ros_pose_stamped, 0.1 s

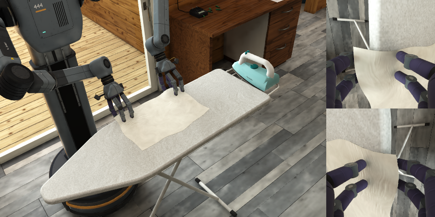R 420 108 879, 56 0 -83, -83 0 -56, 52, tips 22 -36 176, 22 36 176, -22 36 176, -22 -37 176. L 423 417 878, 55 0 -83, 83 0 55, 57, tips 22 38 176, 22 -38 176, -22 -38 176, -22 39 176. Camera 1505 -376 1865, -65 42 -63, 60 80 -8
right_pose: {position: {x: 0.4205, y: 0.1085, z: 0.8793}, orientation: {x: -0.676, y: 0.676, z: -0.207, w: 0.206}}
right_gripper: {position: 0.0524}
right_thumb: {thumb_x: 0.0221, thumb_y: -0.0357, thumb_z: 0.1760}
right_index: {index_x: 0.0221, index_y: 0.0359, index_z: 0.1760}
right_middle: {middle_x: -0.0221, middle_y: 0.0359, middle_z: 0.1760}
right_ring: {ring_x: -0.0221, ring_y: -0.0366, ring_z: 0.1758}
left_pose: {position: {x: 0.4226, y: 0.4170, z: 0.8777}, orientation: {x: 0.677, y: 0.676, z: 0.206, w: 0.203}}
left_gripper: {position: 0.0568}
left_thumb: {thumb_x: 0.0220, thumb_y: 0.0379, thumb_z: 0.1760}
left_index: {index_x: 0.0221, index_y: -0.0382, index_z: 0.1762}
left_middle: {middle_x: -0.0221, middle_y: -0.0383, middle_z: 0.1761}
left_ring: {ring_x: -0.0221, ring_y: 0.0388, ring_z: 0.1762}

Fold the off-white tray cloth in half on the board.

right_pose: {position: {x: 0.4176, y: 0.1092, z: 0.8812}, orientation: {x: -0.676, y: 0.676, z: -0.207, w: 0.206}}
right_gripper: {position: 0.0434}
right_thumb: {thumb_x: 0.0221, thumb_y: -0.0307, thumb_z: 0.1760}
right_index: {index_x: 0.0221, index_y: 0.0309, index_z: 0.1760}
right_middle: {middle_x: -0.0221, middle_y: 0.0309, middle_z: 0.1760}
right_ring: {ring_x: -0.0221, ring_y: -0.0316, ring_z: 0.1758}
left_pose: {position: {x: 0.4198, y: 0.4177, z: 0.8794}, orientation: {x: 0.677, y: 0.677, z: 0.206, w: 0.203}}
left_gripper: {position: 0.0478}
left_thumb: {thumb_x: 0.0221, thumb_y: 0.0329, thumb_z: 0.1760}
left_index: {index_x: 0.0221, index_y: -0.0332, index_z: 0.1762}
left_middle: {middle_x: -0.0221, middle_y: -0.0333, middle_z: 0.1761}
left_ring: {ring_x: -0.0221, ring_y: 0.0338, ring_z: 0.1762}
